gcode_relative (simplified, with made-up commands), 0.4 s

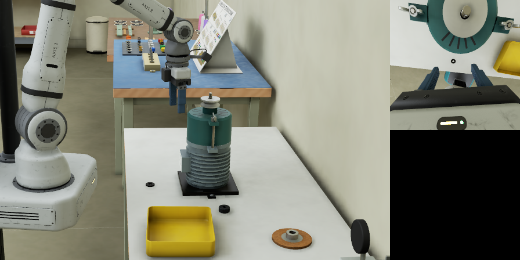R 401 233 978, 1 0 -100, 38 -92 0, 72. Base. Camera 558 -1609 1531, -5 95 -32, 100 6 3

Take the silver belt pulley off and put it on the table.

G91 G1 X65.2 Y10.6 Z58.8 A0.1 B0.0 C-4.2 S72.0
